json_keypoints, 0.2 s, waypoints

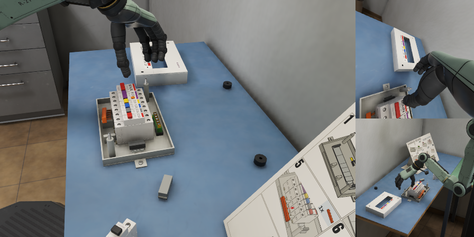R 356 -344 111, -4 -19 -98, 100 -3 -4, 82, tips 20 6 149, 27 106 150, 5 108 150, -16 108 145. Base. Camera -196 -732 451, 71 35 -61, 46 -89 3
{"arm": {"points": [360.7, -321.6, 228.8, 304.7, -342.8, 112.9, 406.7, -345.5, 109.1], "thumb": [19.6, 5.8, 148.8], "index": [27.1, 106.2, 150.1], "middle": [5.4, 107.8, 149.7], "ring": [-16.2, 107.7, 145.3]}, "base": [0.0, 0.0, 0.000]}

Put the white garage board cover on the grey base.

{"arm": {"points": [405.6, -343.4, 230.5, 349.2, -339.3, 112.8, 448.4, -366.1, 109.3], "thumb": [19.6, 4.8, 148.8], "index": [27.3, 106.6, 150.1], "middle": [5.4, 107.5, 149.7], "ring": [-16.2, 107.5, 145.3]}, "base": [0.3, 0.0, 0.000]}
